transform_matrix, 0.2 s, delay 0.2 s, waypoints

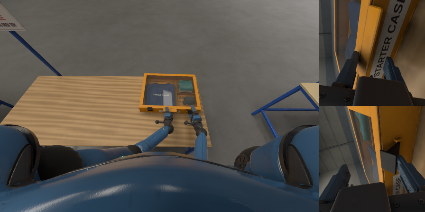R 510 -270 121, 95 10 -31, -31 -3 -95, 90. L 533 -65 74, 89 0 -46, -46 -1 -89, 49. Base. Head 0 60. Camera 91 2 926, 50 0 -86, 0 -100 0
right matrix: 0.102 -0.306 0.947 0.510 -0.995 -0.033 0.097 -0.270 0.001 -0.952 -0.307 0.121; gripper: 0.090
left matrix: 0.003 -0.458 0.889 0.533 -1.000 -0.005 0.001 -0.065 0.004 -0.889 -0.458 0.074; gripper: 0.049
base: 0.000 0.000 0.000
head: 0.001 1.048

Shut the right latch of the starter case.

right matrix: 0.095 -0.307 0.947 0.521 -0.995 -0.029 0.090 -0.271 0.000 -0.951 -0.308 0.125
left matrix: -0.010 -0.500 0.866 0.533 -1.000 0.007 -0.007 -0.065 -0.002 -0.866 -0.500 0.059; gripper: 0.046
base: 0.000 0.000 -0.001
head: 0.003 1.046
